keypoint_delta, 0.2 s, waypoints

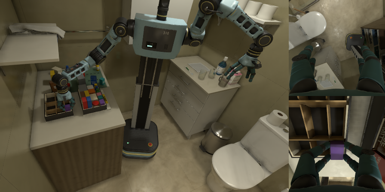R -433 799 760, 0 100 -1, 89 0 45, 29, tips 19 -22 130, 19 23 131, -19 22 131, -19 -23 131. L 596 404 740, 0 100 0, -100 0 1, 112, tips 19 66 131, 19 -66 131, -19 -66 131, -19 66 131. Base. Camera 863, 8 64 77, 99 -13 0

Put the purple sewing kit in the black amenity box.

R500501500513500507487500494t500501500i500498500m500498500r500502500 B500500500
